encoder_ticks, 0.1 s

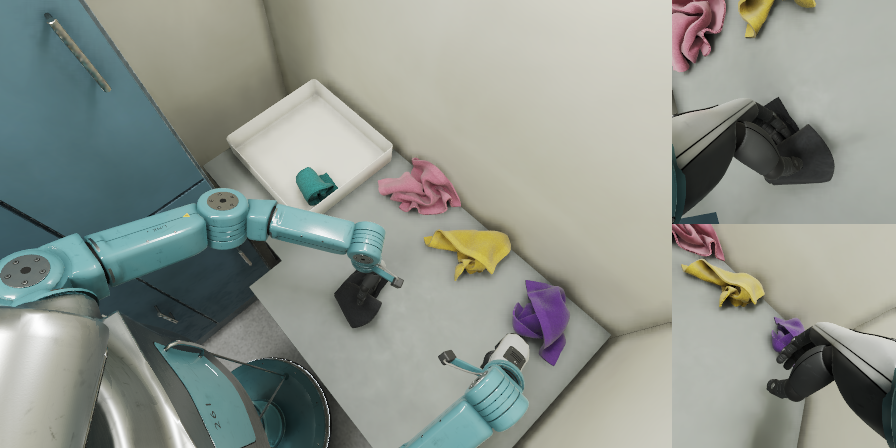R joints 34 10 1 92 10 -84 0, 582 -285 908, 0 0 -100, 100 -1 0, 29, tips 15 25 124, 21 69 125, 4 69 125. L joints 70 4 -80 59 66 -83 74, 482 -2 838, -59 -23 -78, -73 -28 63, 36, tips 16 -21 124, 22 -72 125, 4 -71 125. Torso joints 333. Base. Camera 323 -181 1744, 23 37 -90, 76 -64 -7
2438,2161,2059,3099,2161,1096,2046,29,15,25,124,21,69,125,4,69,125,2842,2096,1136,2714,2795,1104,2895,36,16,-21,124,22,-72,125,4,-71,125,333,0,0,2048

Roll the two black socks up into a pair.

2438,2161,2059,3099,2161,1096,2046,29,15,25,124,21,69,125,4,69,125,2849,2105,1117,2754,2752,1109,2936,37,15,-21,124,21,-74,125,4,-72,125,333,0,0,2048
